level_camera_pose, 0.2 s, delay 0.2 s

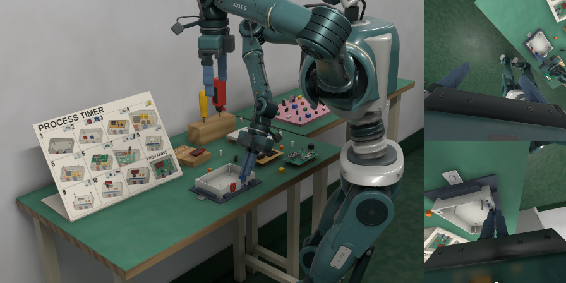R 72 763 1576, -34 87 -36, 71 -1 -70, 6. L -7 379 1267, 0 100 0, 26 0 97, 110. Base. Camera 818, -2 38 92, 100 4 0
R518691644466587464571499430006 L498595567500600500526500597110 B500500500

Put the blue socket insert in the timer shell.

R518693644467588465571499430000
